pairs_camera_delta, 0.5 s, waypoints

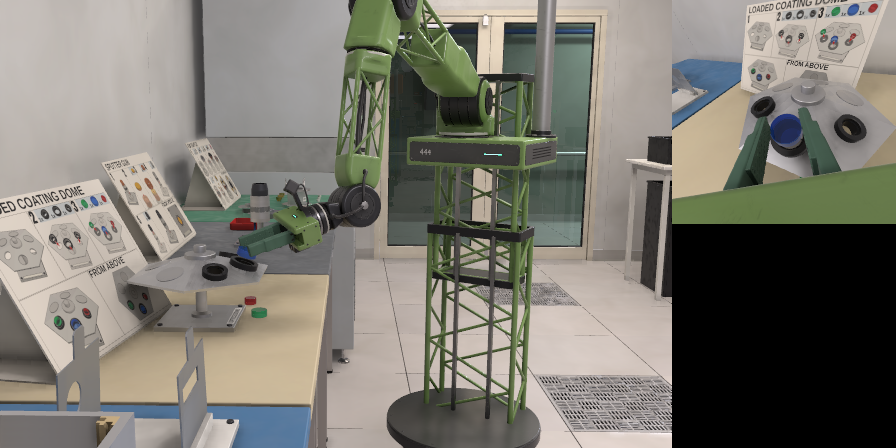R -175 45 1376, -87 34 -35, -45 -30 84, 37. Base. Camera 417, 0 -99 -16

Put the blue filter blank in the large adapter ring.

position x=-2 y=+8 z=+3 grip=-36 | base forward=+0 left=+0 turn_left=+0.0
